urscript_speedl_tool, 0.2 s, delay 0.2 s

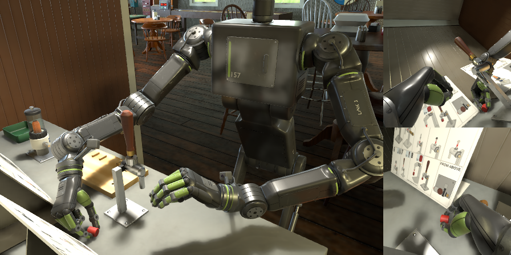R -252 526 561, 51 84 -17, -32 1 -95, 6, tips 15 32 124, 16 62 125, 7 44 66, -9 40 59, -21 40 53. L -86 423 550, -93 32 -18, 32 95 6, 0, tips 15 -41 124, 21 -51 125, 4 -50 125, -12 -51 122, -28 -53 109. Base. Camera 1393, -1 42 91, 100 2 0

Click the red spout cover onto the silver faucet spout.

speedl(in_tool([0.007, -0.068, -0.077, -0.08, -0.24, -0.15]), a=5) # right
rq_move(255) # right
set_thumb([0.000, 0.000, 0.000]) # right
set_index([0.000, 0.000, 0.000]) # right
set_middle([0.000, 0.005, 0.000]) # right
set_ring([-0.005, 0.004, -0.002]) # right
set_little([0.000, 0.000, 0.000]) # right
speedl(in_tool([0.000, 0.000, 0.000, 0.00, 0.00, 0.00]), a=5) # left
rq_move(255) # left
set_thumb([0.000, 0.000, 0.000]) # left
set_index([0.000, 0.000, 0.000]) # left
set_middle([0.000, 0.000, 0.000]) # left
set_ring([0.000, 0.000, 0.000]) # left
set_little([0.000, 0.000, 0.000]) # left
set_base([0.000, 0.000, 0.00])
